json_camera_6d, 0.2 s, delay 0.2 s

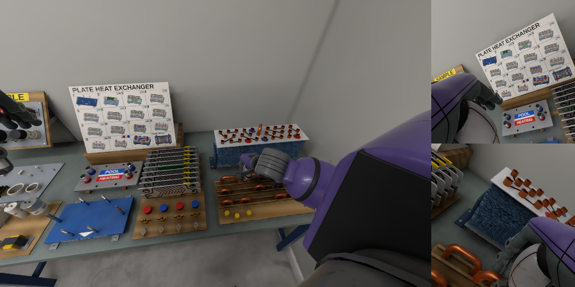R 114 122 583, 0 71 70, -12 -69 71, 8, tips 15 33 124, 24 56 125, 6 55 126, -10 40 61. L -322 -6 244, 0 72 70, 45 62 -64, 96, tips 15 12 123, 21 -106 124, 4 -106 125, -13 -107 122. Base. Head -27 44. Camera 609, 0 -72 -70
{"right": {"position": [0.114, 0.122, 0.583], "rotation": [-0.993, 0.083, -0.085, -0.119, -0.694, 0.710], "gripper": 0.008, "thumb": [0.015, 0.033, 0.124], "index": [0.024, 0.056, 0.125], "middle": [0.006, 0.055, 0.126], "ring": [-0.010, 0.040, 0.061]}, "left": {"position": [-0.322, -0.006, 0.244], "rotation": [0.891, -0.318, 0.326, 0.455, 0.620, -0.639], "gripper": 0.096, "thumb": [0.015, 0.012, 0.123], "index": [0.021, -0.106, 0.124], "middle": [0.004, -0.106, 0.125], "ring": [-0.013, -0.107, 0.122]}, "base": [0.000, 0.000, 0.000], "head": [-0.473, 0.769]}

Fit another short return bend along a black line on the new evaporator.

{"right": {"position": [0.100, 0.027, 0.576], "rotation": [-0.992, 0.088, -0.089, -0.125, -0.700, 0.703], "gripper": 0.000, "thumb": [0.016, 0.043, 0.121], "index": [0.023, 0.051, 0.123], "middle": [0.006, 0.050, 0.123], "ring": [-0.010, 0.041, 0.057]}, "left": {"position": [-0.322, -0.006, 0.244], "rotation": [0.891, -0.318, 0.326, 0.455, 0.620, -0.639], "gripper": 0.096, "thumb": [0.015, 0.012, 0.123], "index": [0.021, -0.106, 0.124], "middle": [0.004, -0.106, 0.125], "ring": [-0.013, -0.107, 0.122]}, "base": [0.000, 0.000, 0.000], "head": [-0.473, 0.769]}
